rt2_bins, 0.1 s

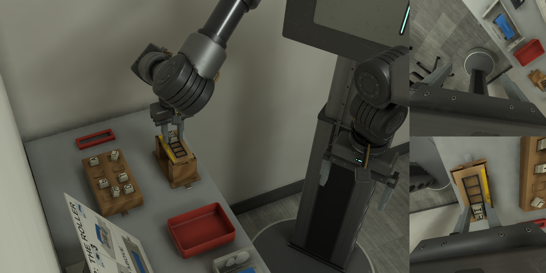R 230 -424 885, 0 0 -100, 83 -56 0, 33. L 371 112 1120, 0 0 -100, 0 -100 0, 110. Base. Camera 1111 214 1905, -62 -38 -68, -53 85 2

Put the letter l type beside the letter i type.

0 128 128 131 128 128 128 179 128 128 128 128 128 128 0 128 128 128
